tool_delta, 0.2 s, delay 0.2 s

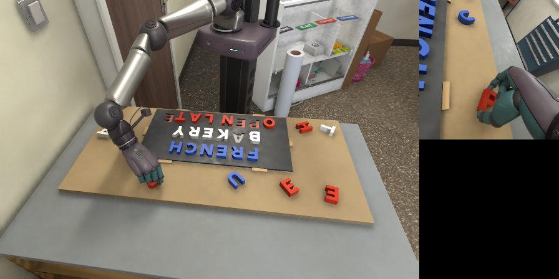R -192 643 467, 0 100 0, 76 0 -65, 29, tips 15 15 124, 15 75 125, 6 43 71, -10 41 63, -21 39 57. Base. Camera 682, -1 71 70, 100 2 0

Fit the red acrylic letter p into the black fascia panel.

R505502474500500502485t501514498i501487498m500500495r500500497l500500497 B500500500
